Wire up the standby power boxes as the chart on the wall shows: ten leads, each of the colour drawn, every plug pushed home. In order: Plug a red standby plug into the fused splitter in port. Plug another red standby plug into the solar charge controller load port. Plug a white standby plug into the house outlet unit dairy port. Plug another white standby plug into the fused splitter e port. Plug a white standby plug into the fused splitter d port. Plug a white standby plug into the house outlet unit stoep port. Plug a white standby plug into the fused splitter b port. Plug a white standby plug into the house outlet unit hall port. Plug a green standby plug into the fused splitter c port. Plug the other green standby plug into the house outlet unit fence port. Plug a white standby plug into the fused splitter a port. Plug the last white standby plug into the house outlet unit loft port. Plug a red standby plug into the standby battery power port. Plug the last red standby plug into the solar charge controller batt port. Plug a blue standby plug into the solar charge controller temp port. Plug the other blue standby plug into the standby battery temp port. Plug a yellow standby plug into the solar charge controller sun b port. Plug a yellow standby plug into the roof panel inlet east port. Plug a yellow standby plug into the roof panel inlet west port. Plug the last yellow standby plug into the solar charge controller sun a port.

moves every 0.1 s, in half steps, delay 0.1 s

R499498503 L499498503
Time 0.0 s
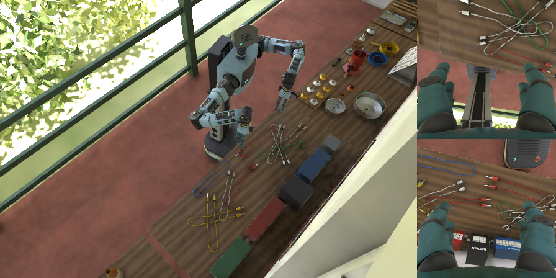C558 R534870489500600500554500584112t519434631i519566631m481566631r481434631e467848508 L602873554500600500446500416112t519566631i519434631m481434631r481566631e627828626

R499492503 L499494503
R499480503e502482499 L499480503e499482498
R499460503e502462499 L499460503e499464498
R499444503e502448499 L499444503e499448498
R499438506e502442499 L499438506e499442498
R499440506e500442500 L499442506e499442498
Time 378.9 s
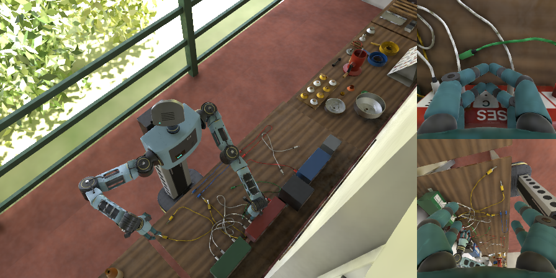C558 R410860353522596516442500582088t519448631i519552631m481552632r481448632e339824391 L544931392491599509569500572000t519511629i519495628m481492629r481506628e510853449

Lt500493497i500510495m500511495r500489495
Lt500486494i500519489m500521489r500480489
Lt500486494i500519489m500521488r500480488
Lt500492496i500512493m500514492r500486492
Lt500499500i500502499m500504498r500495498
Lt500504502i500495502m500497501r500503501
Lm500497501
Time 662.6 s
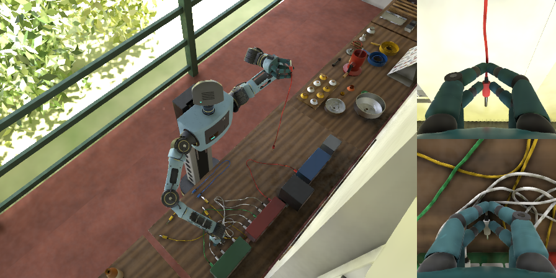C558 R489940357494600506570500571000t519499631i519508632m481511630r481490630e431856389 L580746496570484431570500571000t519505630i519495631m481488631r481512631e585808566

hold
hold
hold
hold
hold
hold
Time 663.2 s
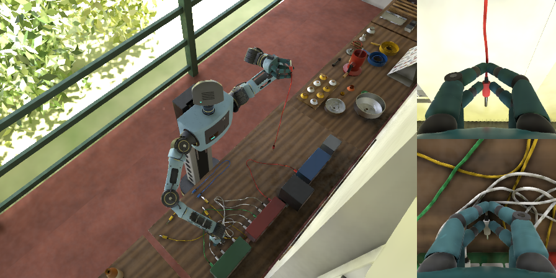C558 R489940357494600506570500571000t519499631i519508632m481511630r481490630e431856389 L580746496570484431570500571000t519505630i519495631m481488631r481512631e585808566

hold
hold
hold
hold
hold
hold
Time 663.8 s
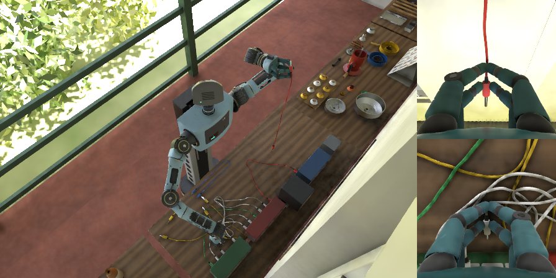C558 R489940357494600506570500571000t519499631i519508632m481511630r481490630e431856389 L580746496570484431570500571000t519505630i519495631m481488631r481512631e585808566

hold
hold
Rt500518491m500490495r500510495
Rm500504499r500496499
Rm500504499r500496499
Rt500518490m500504499r500496499
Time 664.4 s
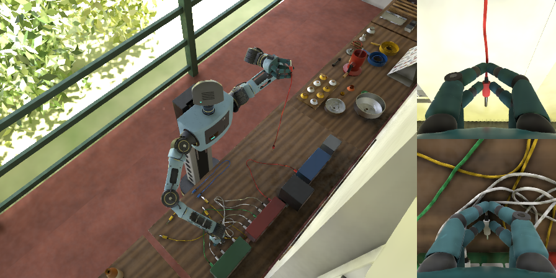C558 R489940357494600506570500571000t519499632i519508632m481512630r481489630e431856389 L580746496570484431570500571000t519505630i519495631m481488631r481512631e585808566

Rm500505500r500494500
Rm500503501r500496501
Rr500498502
Rm500500501r500500501
Rm500499501
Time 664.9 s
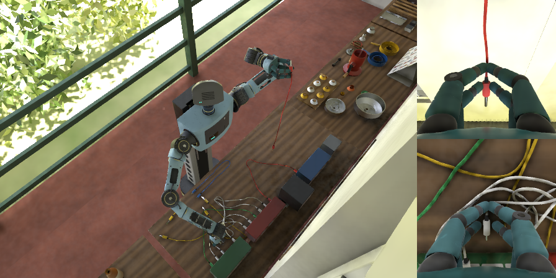C558 R489940357494600506570500571000t519499632i519508632m481518630r481483630e431856389 L580746496570484431570500571000t519505630i519495631m481488631r481512631e585808566

hold
hold
R500500500
R501500497
R502502496
R504502495
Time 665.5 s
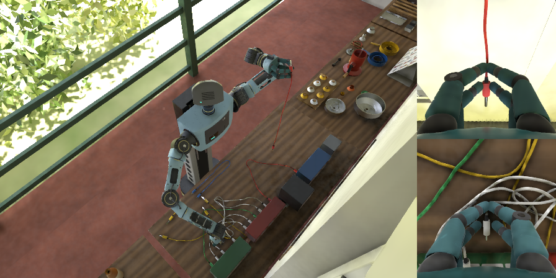C558 R489940357493600507570500572000t519499632i519508632m481517631r481483631e432856389 L580746496570484431570500571000t519505630i519495631m481488631r481512631e585808566

Rm500500501
Rr500500501
Rm500501501
hold
R500502500m500502501r500499500
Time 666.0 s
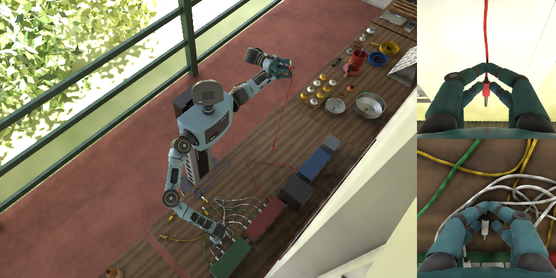C558 R490940356494600507570500571000t519499632i519508632m481516631r481484631e432856389 L580746496570484431570500571000t519505630i519495631m481488631r481512631e585808566

hold
Rm500503500r500498500
hold
Rm500504500r500499500
Rt500503499i500487496m500495500r500504500
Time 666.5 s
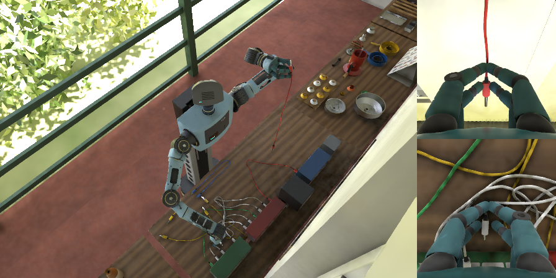C558 R490940356494600506570500571000t519499632i519508632m481517631r481483631e432856389 L580746496570484431570500571000t519505630i519495631m481488631r481512631e585808566

Rt500501499i500493499m500495500
R500500500t500502499r500504500
Ri500492498m500495500r500505500
Ri500492498m500495500
Rt500505498i500493497m500498499r500502499
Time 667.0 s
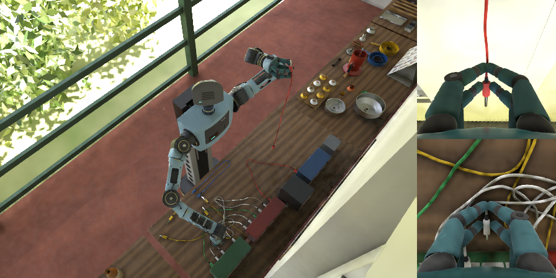C558 R490940356493600507570500571000t519496633i519508633m481513631r481487631e432856389 L580746496570484431570500571000t519505630i519495631m481488631r481512631e585808566

Rt500511495i500484493m500489496r500511496
Rt500517491i500475486m500480490r500520490
Rt500521487i500468480m500473485r500527485
Rm500474485r500526485
hold
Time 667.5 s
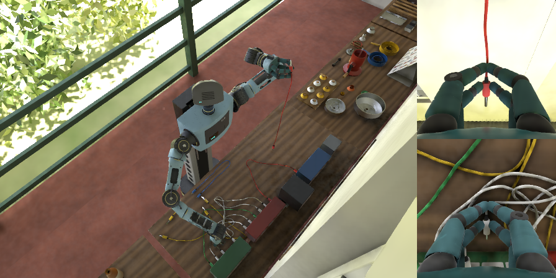C558 R490940356493600507570500571000t519498632i519508633m481511631r481489631e432856389 L580746496570484431570500571000t519505630i519495631m481488631r481512631e585808566

hold
hold
hold
hold
hold
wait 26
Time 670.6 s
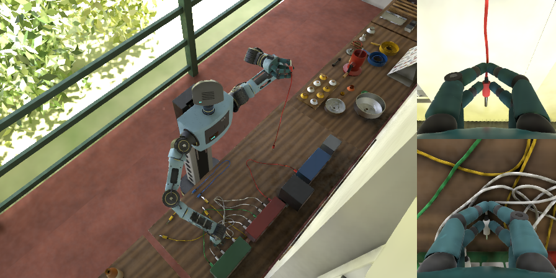C558 R490940356493600507570500571000t519498631i519508633m481511631r481489631e432856389 L580746496570484431570500571000t519505630i519495631m481488631r481512631e585808566

hold
hold
hold
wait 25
R500494500
R500488500
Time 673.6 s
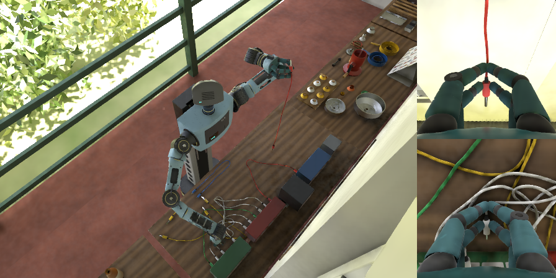C558 R490940356493600507570500571000t519498631i519508633m481511631r481489631e432856389 L580746496570484431570500571000t519505630i519495631m481488631r481512631e585808566

R504476499500500500500
R508468497501500502500
R519464492506500506500
R531468489508500509500
R539474486509500511500
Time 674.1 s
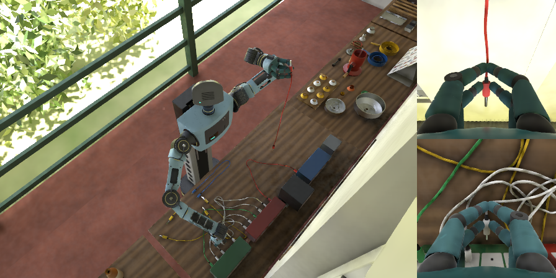C558 R492935355492599508570500571000t519498631i519508633m481511631r481489631e433855388 L580746496570484431570500571000t519505630i519495631m481488631r481512631e585808566

R538482484509500511500
R529490485
R519494489
R510496493501500502500
hold
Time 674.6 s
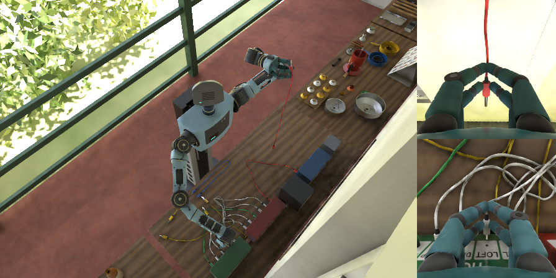C558 R498932352487598514570500571000t519498631i519508633m481511631r481489631e445856387 L580746496570484431570500571000t519505630i519495631m481488631r481512631e585808566

hold
Rt500516490i500472483m500478488r500522488
Rt500510494i500482490m500487494r500513494
Rt500503498i500492496m500497499r500503499
hold
R500498500t500504498i500492496
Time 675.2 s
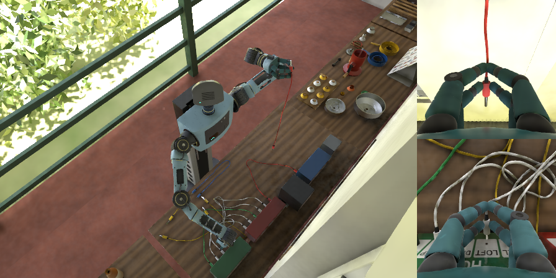C558 R498932352486598514570500571000t519497631i519508633m481512631r481489631e446856388 L580746496570484431570500571000t519505630i519495631m481488631r481512631e585808566

R502496496t500504498i500493496m500495498
R504496495r500505498
R506496494t500503498
R507498496
R506498494i500493497
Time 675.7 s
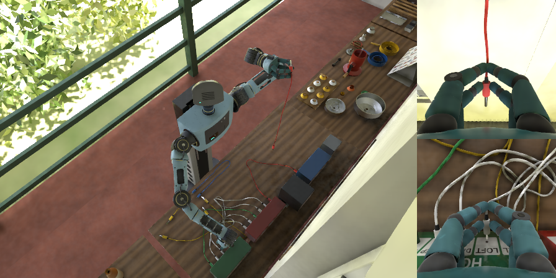C558 R499931351486598514570500571000t519496631i519508632m481512631r481488631e448856387 L580746496570484431570500571000t519505630i519495631m481488631r481512631e585808566

R504498495t500503498
R506498494i500494497
hold
hold
R502500499t500502498
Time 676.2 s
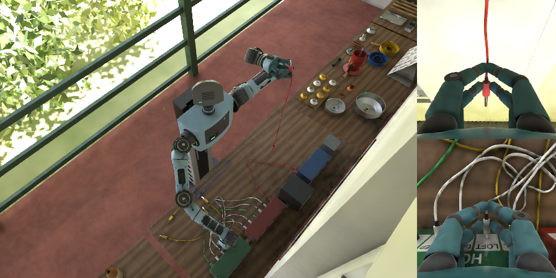C558 R500931350486598514570500571000t519496631i519508632m481512631r481488631e450856388 L580746496570484431570500571000t519505630i519495631m481488631r481512631e585808566

hold
Rt500502499i500495498
Ri500495498
hold
hold
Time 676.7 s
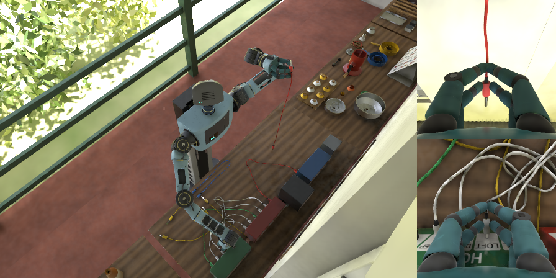C558 R501932350486598514570500571000t519495630i519508631m481512631r481488631e451856388 L580746496570484431570500571000t519505630i519495631m481488631r481512631e585808566

R502498499
R505498497
hold
R503498498i500496498
hold
Rt500502499
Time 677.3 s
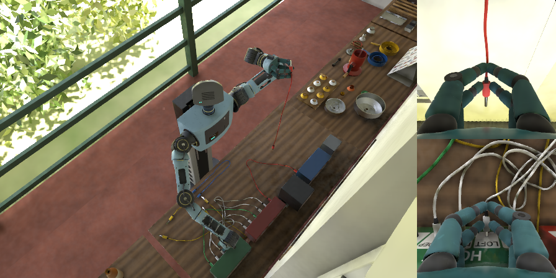C558 R501931349486598514570500571000t519495630i519508631m481511631r481489631e452856388 L580746496570484431570500571000t519505630i519495631m481488631r481512631e585808566

hold
hold
hold
R500500500
R502500499
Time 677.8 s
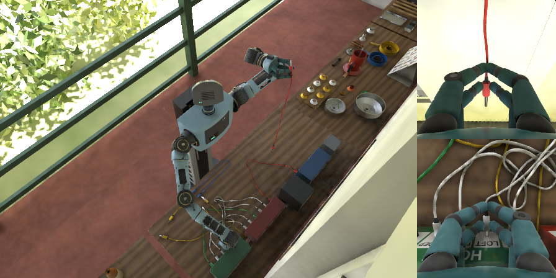C558 R501931349486598514570500571000t519495630i519508631m481511631r481489631e452856388 L580746496570484431570500571000t519505630i519495631m481488631r481512631e585808566

hold
hold
hold
hold
Ri500496498
hold
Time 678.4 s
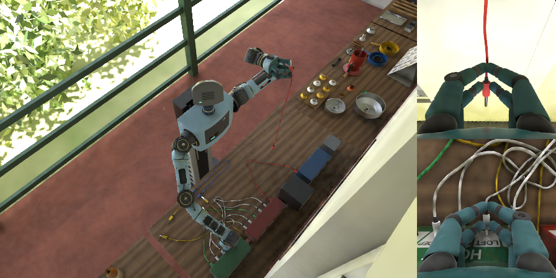C558 R502931349486598514570500571000t519495630i519508631m481510630r481490630e452856388 L580746496570484431570500571000t519505630i519495631m481488631r481512631e585808566

R495500503
R491498508
R486498512
R486498514
R487500513t500501499
Rt500497499i500498498
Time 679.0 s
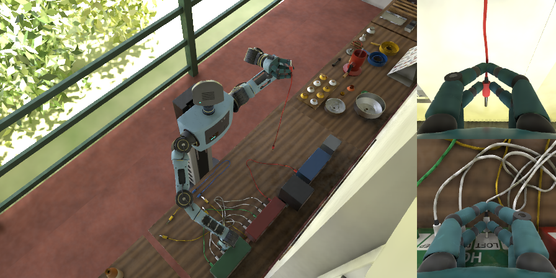C558 R500931350486598513570500571000t519495630i519508631m481508630r481492629e449856388 L580746496570484431570500571000t519505630i519495631m481488631r481512631e585808566

hold
hold
Rt500495502i500506502m500502502r500497502
Rt500494502i500505502m500499502r500501502
Rt500497501i500503501m500498501
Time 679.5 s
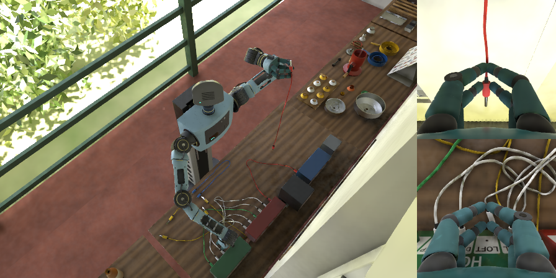C558 R499932351486598514570500571001t519491630i519508630m481508630r481492630e448856388 L580746496570484431570500571000t519505630i519495631m481488631r481512631e585808566

Ri500499500m500496500r500504500
Rt500501500i500498500m500496500r500504500
Rt500502500i500498500m500497500
Rt500500499i500498499m500495498r500505498
Rt500508496i500487494m500484492r500516492
Rt500514493i500478487m500475485r500525485
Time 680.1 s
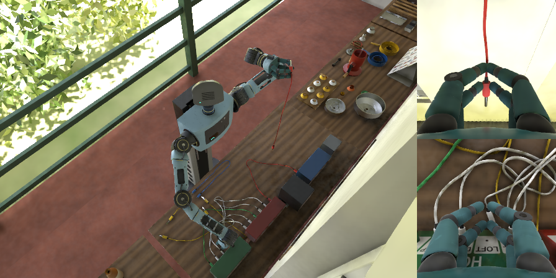C558 R499932351486598514570500571003t519489630i519508630m481506632r481494632e448856388 L580746496570484431570500571000t519505630i519495631m481488631r481512631e585808566

Rt500515493i500478487m500473483r500527483
Rt500498503i500502503m500499500r500501500
Ri500503503m500501500r500499500
Rt500499502
Rt500503500
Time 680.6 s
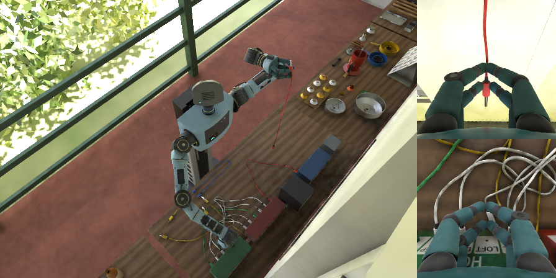C558 R499932351486598514570500571000t519490631i519506631m481507632r481493632e448856388 L580746496570484431570500571000t519505630i519495631m481488631r481512631e585808566

Rt500503498i500496498m500494497r500506497
Rt500506496i500490494m500487493r500513493
R494498506t500502497i500494496m500492495r500508495
R488500511t500495500i500505500m500503499r500497499
R481500518t500490501i500512501m500511500r500489500
R474502522i500513502m500512501r500488501
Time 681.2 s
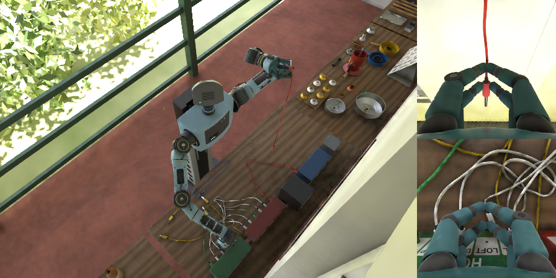C558 R499932352486598514570500571001t519490630i519507630m481508630r481492630e447856388 L580746496570484431570500571000t519505630i519495631m481488631r481512631e585808566

R472506526i500509501m500509501r500491501
R473512525
R481522518i500501500m500501500r500499500
R488530511
R493532504t500501500
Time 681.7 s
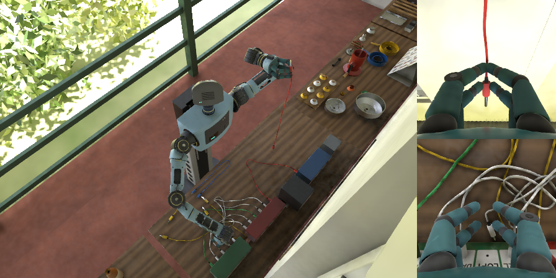C558 R494934356486598513570500571019t519482631i519517631m481518631r481482631e440856388 L580746496570484431570500571000t519505630i519495631m481488631r481512631e585808566

R497528502i500499500m500499500r500501500
R499520503
R499514503
hold
hold
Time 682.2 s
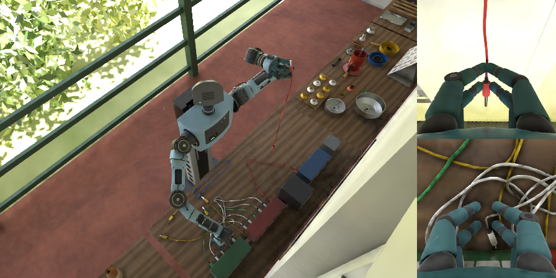C558 R494939356486598514570500571017t519483631i519517631m481517631r481483631e441858389 L580746496570484431570500571000t519505630i519495631m481488631r481512631e585808566

hold
hold
Rt500504500i500495500m500495500r500505500
hold
Rt500504500i500495500m500495500r500505500
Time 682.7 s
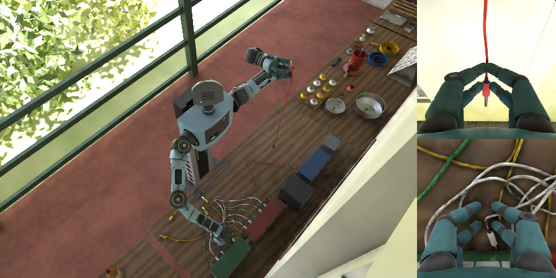C558 R494939356486598514570500571015t519484631i519516631m481516631r481484631e441859389 L580746496570484431570500571000t519505630i519495631m481488631r481512631e585808566

Rt500504500i500495500m500495500r500505500
Rt500504500i500495500m500495500r500505500
Rt500504500i500495500m500495500r500505500
Rt500504500i500495500m500495500r500505500
Rt500504500i500495500m500495500r500505500
